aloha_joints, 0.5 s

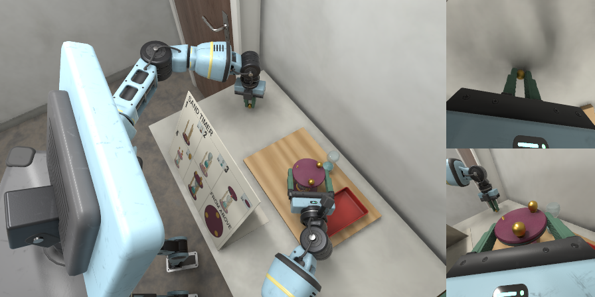R joints 83 -1 -56 58 -69 38 113, 613 188 133, 16 98 -14, 99 -17 -1, 95. L joints 119 72 -109 77 -85 76 -106, 488 566 28, -1 0 -100, 94 -35 -1, 16. Torso joints 419. Base. Camera 402 -124 886, -4 50 -86, 99 -9 -10
[2.077, 1.257, -1.895, 1.349, -1.489, 1.328, -1.853, 0.15, 1.442, -0.021, -0.969, 1.010, -1.209, 0.664, 1.979, 0.86, 0.419, 0.000, 0.000, 0.000]

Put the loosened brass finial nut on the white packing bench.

[2.058, 1.252, -1.897, 1.342, -1.488, 1.308, -1.854, 0.09, 1.441, -0.021, -0.968, 1.011, -1.209, 0.663, 1.976, 0.76, 0.419, 0.000, 0.000, 0.000]
